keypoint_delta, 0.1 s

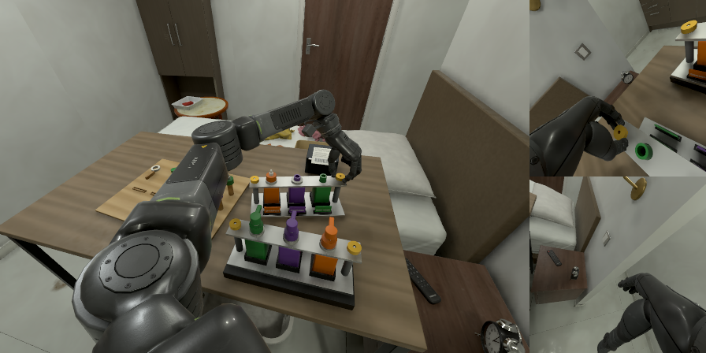R 483 206 -150, 0 100 0, 81 0 59, 96, tips 15 -12 123, 21 106 124, 4 106 125, -13 107 122, -28 104 102. L 218 425 530, 0 100 0, -85 -1 53, 20, tips 15 -28 124, 24 -63 126, 6 -64 126, -10 -42 58, -22 -41 53. Base. Head 54 37. Camera 1396, -2 62 78, 100 3 0

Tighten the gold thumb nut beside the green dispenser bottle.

R501500500500501500500501500t500500500 L500500501501500487501499510t501500500i500499500m500499500r500501501l501500501 B500500501
